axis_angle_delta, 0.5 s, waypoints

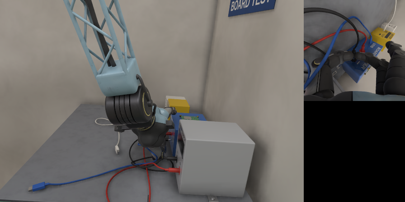R 837 -213 49, 69 39 -61, 36 54 76, 3, tips 0 -15 159, 30 95 176, 0 11 161, -30 94 176. Camera 413 -744 378, 55 79 -29, 83 -55 7

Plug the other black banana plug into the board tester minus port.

position: 0.3 -0.1 0.0; gripper: 0.0; thumb: 0.0 2.1 -1.4; index: 0.0 -0.1 0.0; middle: 0.0 -3.1 -2.3; ring: 0.0 0.0 0.0
